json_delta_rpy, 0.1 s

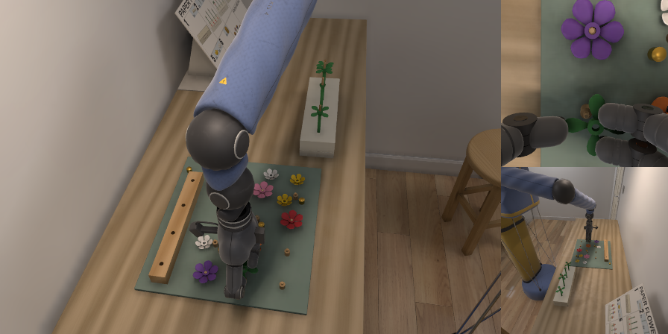R 661 169 45, -1 0 -100, 21 -98 0, 23, tips 0 -25 159, 15 20 160, -15 20 160. Base. Camera 427 575 817, 31 -63 -71, -92 -39 -6

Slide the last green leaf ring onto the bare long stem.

{"arm": {"position": {"x": 0.0, "y": -19.3, "z": 6.4}, "rotation": {"roll": 0.0, "pitch": 0.0, "yaw": -1.5}, "grip": 0.05}}
